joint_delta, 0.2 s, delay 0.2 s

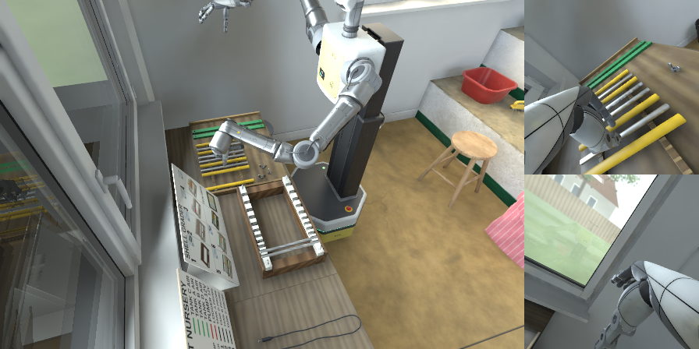R joints -12 128 29 112 -102 43 -115, 589 -354 492, 43 0 -90, 89 -15 43, 104, tips 9 -10 133, 25 112 135, 7 113 135, -11 113 131. L joints 48 34 -38 81 84 -77 -52, 677 133 59, 0 1 -100, 2 100 1, 6, tips 16 -35 134, 17 -67 135, 7 -47 80, -11 -43 71. Torso joints 731. Base. Camera 810 1207 1101, -20 -66 -73, -96 28 0

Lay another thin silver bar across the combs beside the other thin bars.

R500500500499501500500500t500500500i500500500m500500500r500500500 L498500500496499502494501t500500500i500500500m500500500r500500499 B500500500
